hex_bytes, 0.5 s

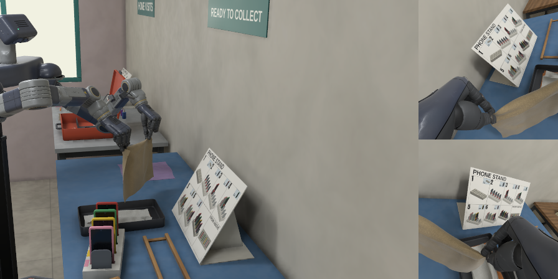R -313 554 1742, 10 98 15, 92 -3 -40, 0, tips 5 46 122, 18 47 124, 6 45 65, -10 42 58, -22 41 53. L -238 553 1911, -5 99 -17, -91 2 41, 0, tips 13 -38 126, 17 -51 125, 6 -45 64, -10 -43 57, -22 -41 51. Base. Camera 820, 1 28 96, 100 -4 0

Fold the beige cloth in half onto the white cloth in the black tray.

62A73679C7427E2B2EFFF7FE80C806800800800800800800800800800800800800A2E66D85D790820B34FFC800800800800800800800800800800800800800800800800800800
